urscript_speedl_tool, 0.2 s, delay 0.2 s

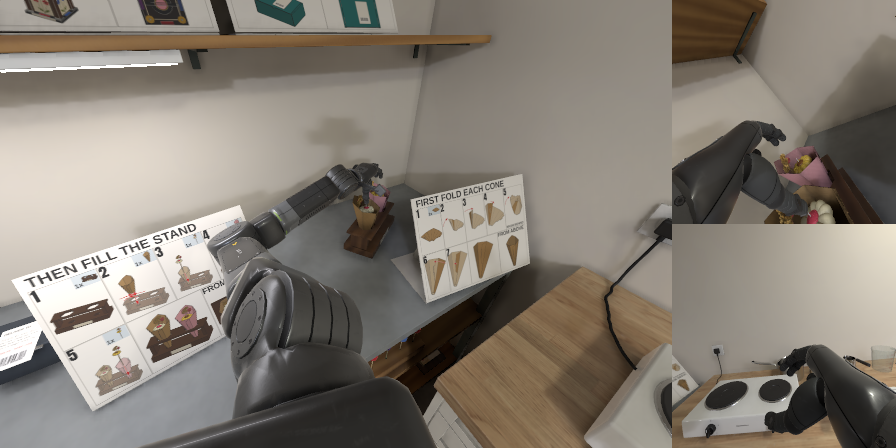R 461 242 -316, 15 58 80, 90 -41 13, 63, tips 15 8 125, 24 85 125, 6 85 125, -10 41 66, -22 39 60. L 122 409 761, 28 83 48, -42 56 -72, 90, tips 15 6 125, 24 -99 125, 6 -99 125, -10 -40 66, -21 -39 60. Base. Head 75 36. Camera 615, 0 59 80, 100 0 0

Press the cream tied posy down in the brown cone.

speedl(in_tool([-0.002, -0.001, -0.002, 0.00, 0.00, 0.00]), a=5) # right
rq_move(89) # right
set_thumb([0.000, 0.000, 0.000]) # right
set_index([0.000, 0.000, 0.000]) # right
set_middle([0.000, 0.000, 0.000]) # right
set_ring([0.000, 0.000, 0.000]) # right
set_little([0.000, 0.000, 0.000]) # right
speedl(in_tool([0.002, 0.015, -0.003, 0.00, 0.00, 0.00]), a=5) # left
rq_move(16) # left
set_thumb([0.000, 0.000, 0.000]) # left
set_index([0.000, 0.000, 0.000]) # left
set_middle([0.000, 0.000, 0.000]) # left
set_ring([0.000, 0.000, 0.000]) # left
set_little([0.000, 0.000, 0.000]) # left
set_base([0.000, 0.000, 0.00])
set_head([0.00, 0.00])
